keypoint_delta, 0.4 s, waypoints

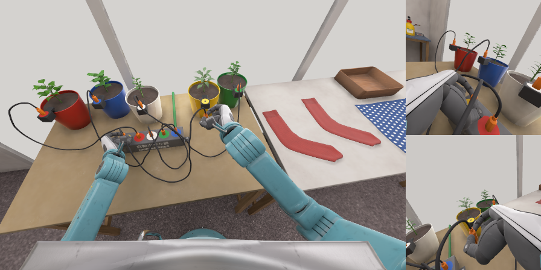R 4 391 361, -70 56 44, 51 -4 86, 3, tips 19 34 106, 19 58 108, 6 45 62. L -320 515 374, 23 53 82, 96 1 -27, 3, tips 19 -34 106, 20 -58 108, 7 -45 62. Base. Head 0 54. Camera 593, 0 81 59, 100 0 0

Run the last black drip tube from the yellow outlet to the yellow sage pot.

R499500501502500504498500496t501507497i501492496m500500500 L499505500496500501505500498t501482490i502518488m500500501 B500500500
